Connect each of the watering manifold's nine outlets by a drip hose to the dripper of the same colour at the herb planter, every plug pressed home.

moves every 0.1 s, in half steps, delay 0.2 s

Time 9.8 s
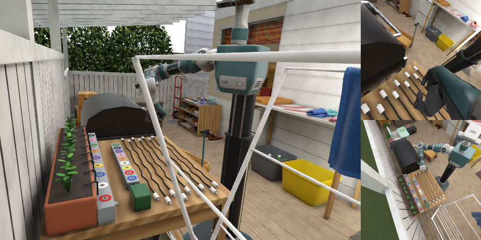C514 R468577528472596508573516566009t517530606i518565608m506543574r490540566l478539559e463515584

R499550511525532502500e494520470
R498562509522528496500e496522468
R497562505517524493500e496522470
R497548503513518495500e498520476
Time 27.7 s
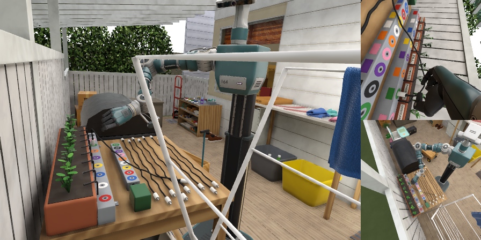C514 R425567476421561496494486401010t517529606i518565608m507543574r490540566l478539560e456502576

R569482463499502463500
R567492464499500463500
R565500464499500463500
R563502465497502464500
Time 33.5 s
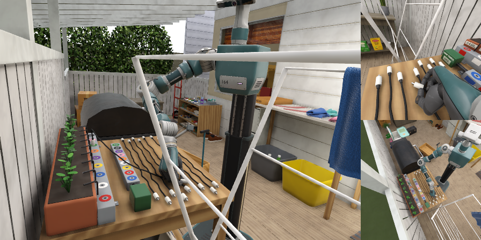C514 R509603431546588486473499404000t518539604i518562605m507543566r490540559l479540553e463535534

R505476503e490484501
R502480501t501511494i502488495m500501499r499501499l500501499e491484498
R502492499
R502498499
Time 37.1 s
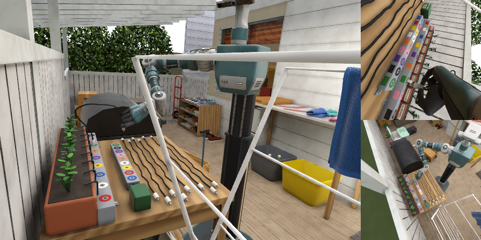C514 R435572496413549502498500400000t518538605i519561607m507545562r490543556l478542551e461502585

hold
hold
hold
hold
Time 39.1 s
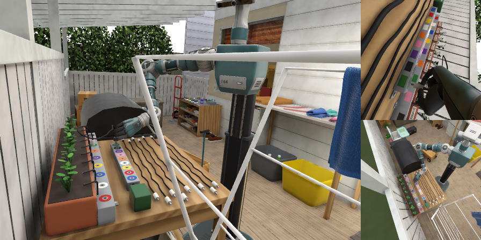C514 R427586496410543501497497400000t518538605i519561607m507545562r490543556l478542551e459508579

hold
R502500499501500504500t502514492i502486493
R501502498502500506500t502516490i502485491
R503506497i503484491
R502508499t502517490
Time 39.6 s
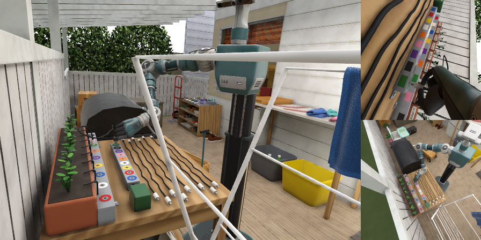C514 R427586496409542501497497400000t518538605i518560607m507545562r490543556l478542551e459509579

R500506500
R502506501
R505508503
R507510504
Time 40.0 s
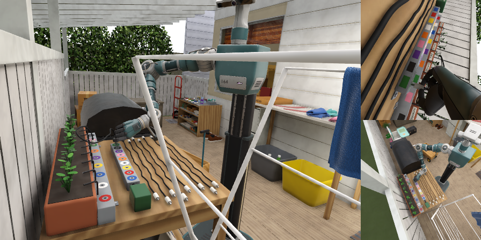C514 R427587495409541501497497400000t516538605i518560607m507545562r490543556l478542551e459510578

R505510505
R503510505
hold
R503510505
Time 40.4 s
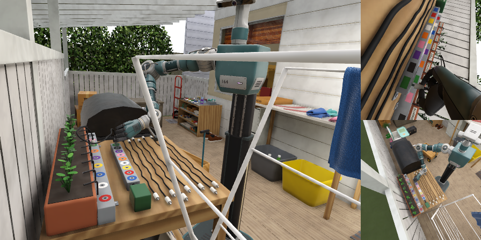C514 R427587495409541501497497400000t515538605i518560607m507545562r490543556l478542551e459510578

hold
hold
R503502503
R502496501
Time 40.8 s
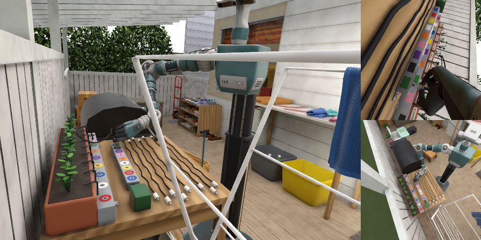C514 R427587495409541501497497400000t515538605i518560607m507545562r490543556l478542551e459510578

R502490501
R504486501
R504486499
hold
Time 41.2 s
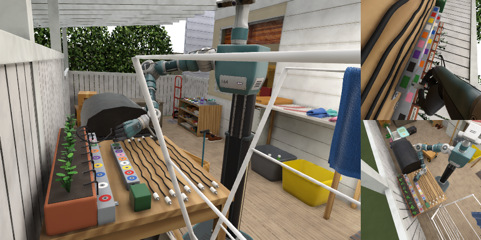C514 R427587496409541501497497400000t516538605i518560607m507545562r490543556l478542551e459509579

hold
hold
hold
hold
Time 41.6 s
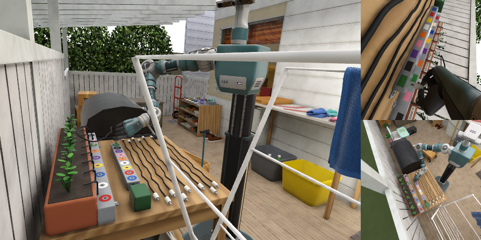C514 R427585495409541501497497400000t516538605i518560607m507545562r490543556l478542551e459509579

hold
hold
hold
hold
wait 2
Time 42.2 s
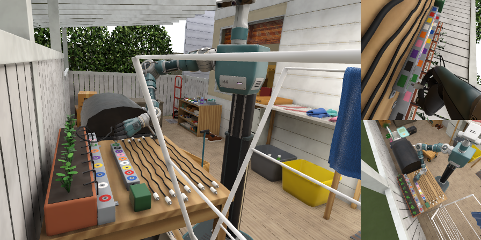C514 R427585495409541501497497400000t517538605i518560607m507545562r490543556l478542551e459509579

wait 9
R508488500501504496500
R516476498502510491500
R524464496503514489500
R530458494503514489500
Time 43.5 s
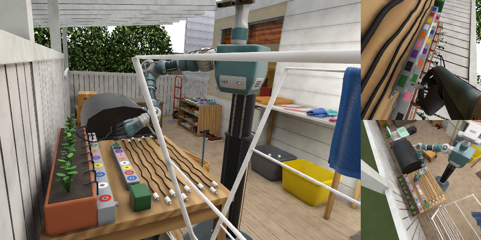C514 R428584495410543503495498400000t517538605i518560607m507545562r490543556l478542551e459508579

R528460495e496482499
R524468498e499486502
R514482498
R506494500
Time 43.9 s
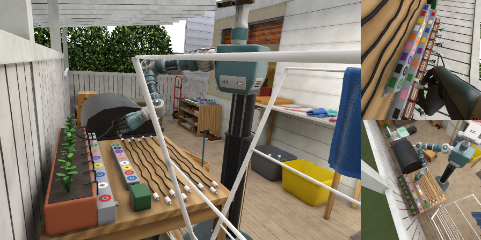C514 R433576495413548511488500401000t517538605i518560607m507545562r490543556l478542551e458505580

hold
hold
hold
hold
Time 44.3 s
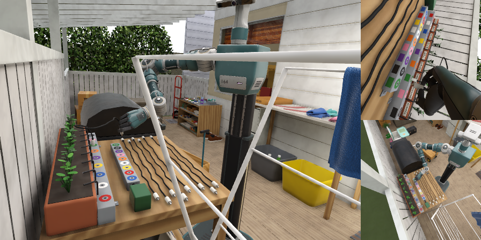C514 R434575495413548511488500401000t517538605i518560607m507545562r490543556l478542551e458505580

hold
hold
hold
hold
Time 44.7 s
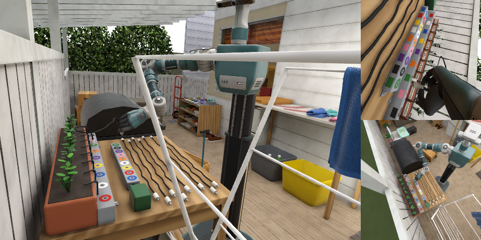C514 R434575495413548511488500401000t517538605i518560607m507545562r490543556l478542551e458505580

hold
hold
hold
hold
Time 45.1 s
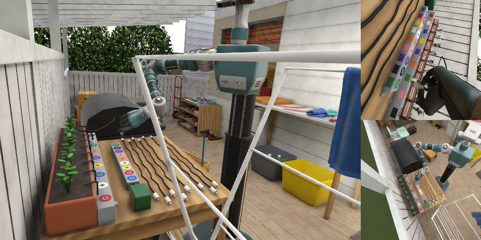C514 R434575495413548511488500401000t517538605i518560607m507545562r490543556l478542551e458505580

hold
R502510501
R501524504499500504500
R499538504496500507500
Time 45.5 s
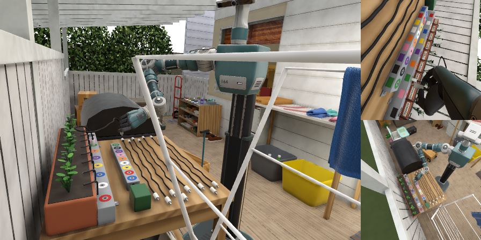C514 R434576495413548511488500401000t517538605i518560607m507545562r490543556l478542551e458505579

R497542503494500510500
R486536504495500512500
R476524504496500509500
R474512505498500507500
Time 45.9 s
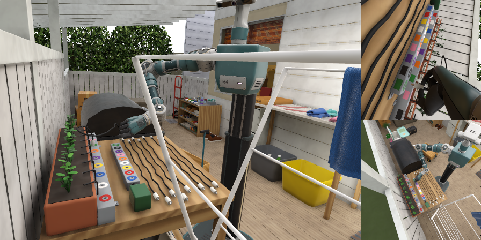C514 R432584495410543509488496401000t517538605i518560607m507545562r490543556l478542551e458510576

R480504503
R490500501499500502500
hold
hold
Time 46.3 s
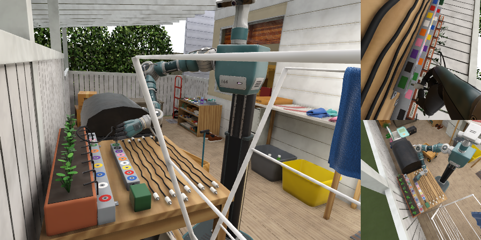C514 R428586496409540509488495401000t517538605i518560607m507545562r490543556l478542551e458511576

hold
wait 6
R502500499
R501504498
R501506498
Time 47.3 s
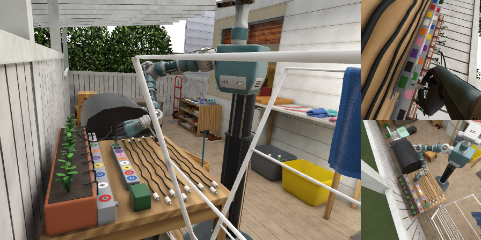C514 R427586496409540509488494401000t517538605i518560607m507545562r490543556l478542551e458511576

R502506499
R502506501502500499500
R502508501501500498500
R505508503501500496500
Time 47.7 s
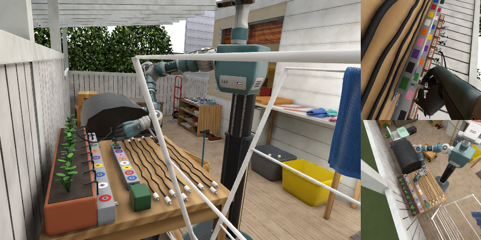C514 R427587496409540509488495401000t516538605i518560607m507545562r490543556l478542551e458512575

R507510504498500494500
R505510505498500494500
R503510505498500494500
R503510505
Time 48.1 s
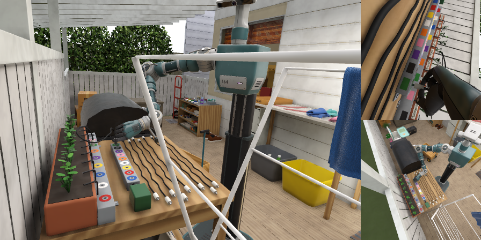C514 R428588496410543508488494401000t515538605i518560607m507545562r490543556l478542551e458512575

hold
hold
R508514506494502500500t506523483i505478485
R508520508486504502500t507526480i506475482
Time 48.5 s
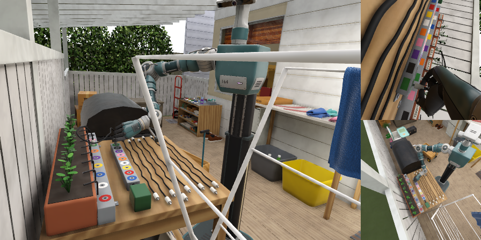C514 R427588496411544508488493401000t515538605i518560607m507545562r490543556l478542551e458511576

R506524509484504502500t507527479i506475481
R507526511485504500500
R510526506487504499500i506474481e499514488
R511522501492502500500
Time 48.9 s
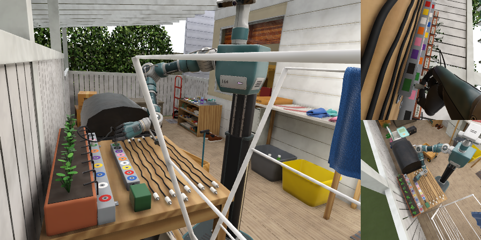C514 R427589497410543506485481403000t514540604i518561607m507545562r490543556l478542551e459514575

R508522500494502500500
R504524501494502500500
R503522503494502500500
R502522506494502500500
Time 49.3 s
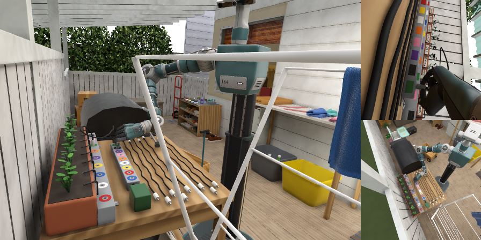C514 R428591496410543504483473405000t512540604i518561607m507545562r490543556l478542551e459516573

R504524507494502500500
R506526507494502500500
hold
hold
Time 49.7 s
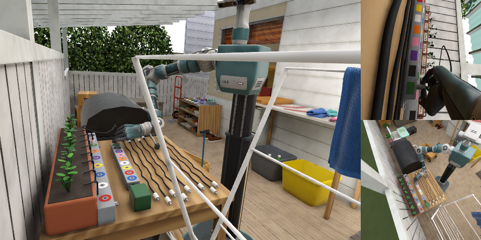C514 R428591496409542503482467408000t510541604i518562607m507545562r490543556l478542551e459517573

R506524507
hold
R505522505506498498500t512525482
R504508501512498499500t510517488i504478487m500499503r500499501l500499501
R501494496518496499500t508503498i502491496m500498507r500499504l500499503
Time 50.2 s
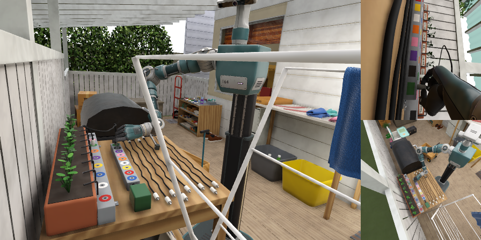C514 R428591496409542503482466408000t510541604i518562607m507545562r490543556l478542551e459518573

R501492496523494500500t505490502i499502500m500499507r500498505l501497506
R505496497523494502500t506489503i499504501m500500506r500498508l501498507
R512496499521494503500t505489503i498505501m500500506r500498507
R520490497519494503500t503494501r500499505
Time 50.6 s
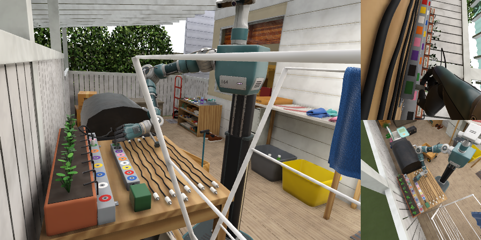C514 R428590496409542506485481403005t516533606i518563607m507544570r490541562l479539557e459515574

R536482495t500499499
R551472491i500499500
R555444488i500499500
R551422489502498499500t500501500e498472515
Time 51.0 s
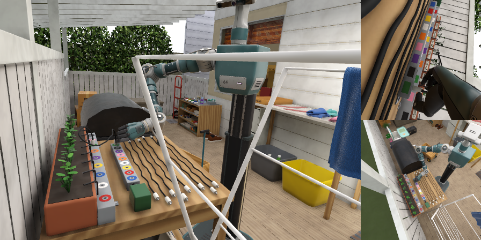C514 R434587495409540507487489401011t518528606i517565608m507543574r490540566l479539559e458514574

R535428493511492493500
R520450499518482489500
R508466508521476486500
R504476515523476486500
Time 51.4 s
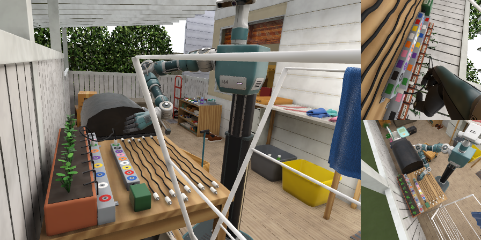C514 R442573493410544504493496400010t518529606i517565608m507543574r490540567l479539559e458507579

R501488518523476484500
R497498521523476484500
R495504522525474483500
R495506520525474483500
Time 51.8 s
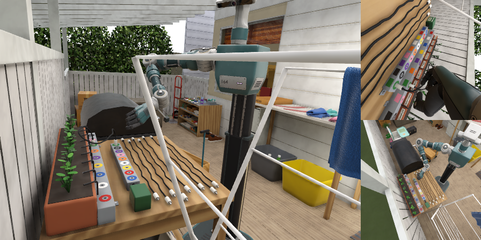C514 R442571497416553497511513402010t518529606i517565608m507543574r490540567l479539559e463498590

R494508518523476484500
R494510516523476484500
R494510516523476484500
R494510516525476483500
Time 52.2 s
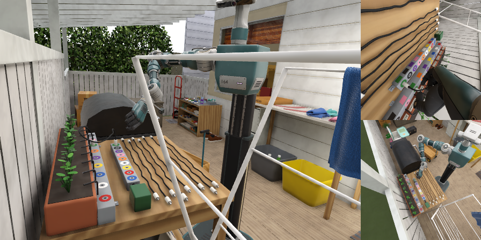C514 R440573500423564493531527409010t518529606i517565608m507543574r490540567l479539559e466493596

R496510516525474483500
R497512513523474484500
R497512513523474484500
R497512513525474483500
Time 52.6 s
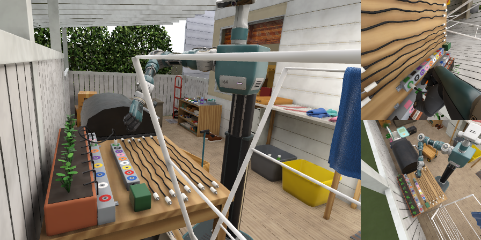C514 R438576504433574492550537422010t518529606i517565608m507543574r490540567l479539559e467492597

R497512513525474483500
R497512513525476483500
R497510513525476485500
R497510513525474485500
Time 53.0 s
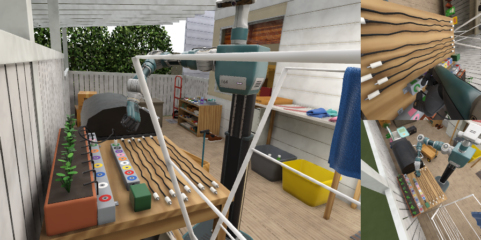C514 R437579506443582494568542440010t518529606i517565608m507543574r490540567l479539559e464494593

R497512511523474484500
R497512511523476484500
R495512514525476485500
R495512514525476485500e479506458
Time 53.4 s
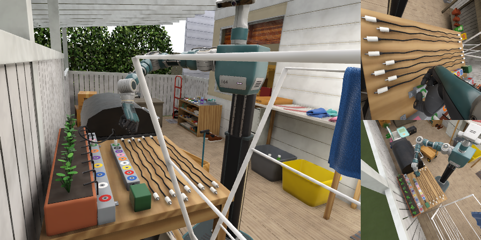C514 R436582509454589499582542461010t518529606i517565608m507543574r490540567l479539559e461496586

R495512514523476484500e481506458
R495510514523476484500e479508452
R498512515525474485500e480510449
R495512514525474485500e482512449
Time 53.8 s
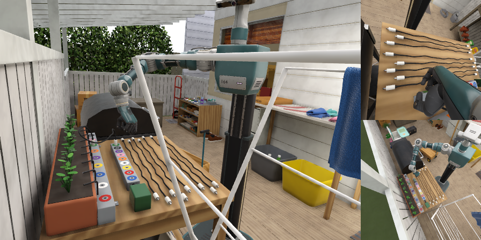C514 R435585513464593508592536484010t518529606i517565608m507543574r490540567l479539559e456497577

R496514516525476483500e484514448
R496514516523476486500e486518448
R496512516523476486500
R496514518525476485500
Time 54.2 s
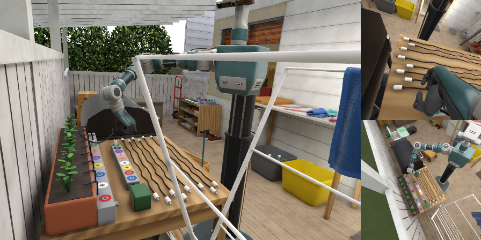C514 R434588516472594518596527507010t518529606i517565608m507543574r490540567l479539559e453500567

R494516518525476485500
R492516519523476486500
R492516519521476486500
R494514518519478487500
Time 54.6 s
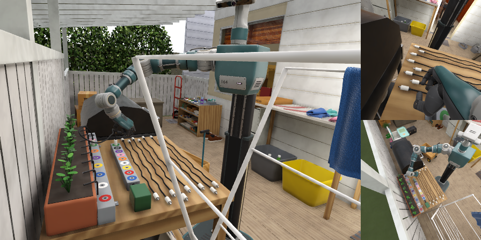C514 R432591520479593530595513528010t518529606i517565608m507543574r490540567l479539559e452504557

R496512516518484489500
R497508513513488493500
R500504506
R503502503502498499500
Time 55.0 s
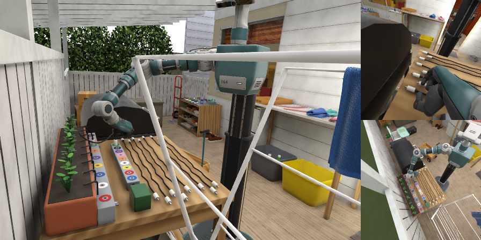C514 R431594524482590539591500541010t518529606i517565608m507543574r490540567l479539559e452507549

hold
hold
R498506509501500498500
R494516518505498495500
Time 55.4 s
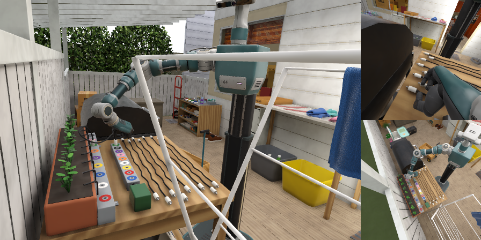C514 R431594524482590540591500541010t518529606i517565608m507543574r490540567l479539559e452508549

R494528524508498490500
R493536522510498485500
R498534515509498487500
R502524506504498493500
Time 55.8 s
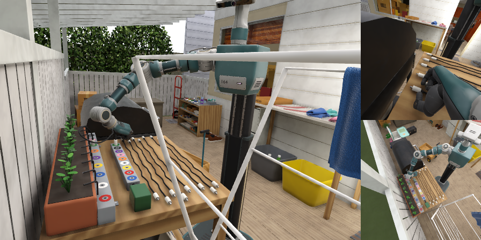C514 R429600529489589544590491542010t518529606i517565608m507543574r490540567l479539559e453513545

R503512503501500498500
hold
Rt499500501
hold
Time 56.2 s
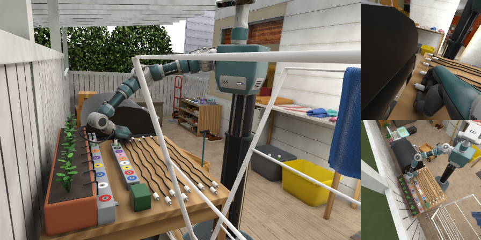C514 R429603529492588546590486542010t519529605i517565608m507543574r490540566l479539559e454516541

Rt498501501i500498500
Rt499504501i501495500
hold
Ri501495500
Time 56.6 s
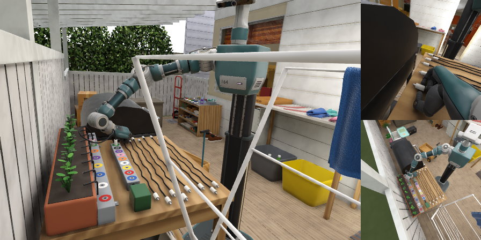C514 R429603529491588546590487542008t519530605i518563608m507543574r490540566l479539559e454516541

Ri500495500
Rt498502501i500495500
Rt499499500i500498499r500500499
R505504503t499505498i501494496m500500498r500500497l500501499
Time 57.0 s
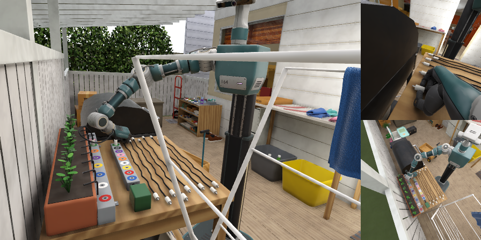C514 R429603529491588546590487542003t519533606i518558609m507543574r490540566l479539559e454516541

Rt500510495i502490493m500500497l501500497
Rt500512495i502488493m500500497r500500497
Rt500512494i502487493m500500497r500500497l501500497
Rt500513494i503487493m500500497r500500497
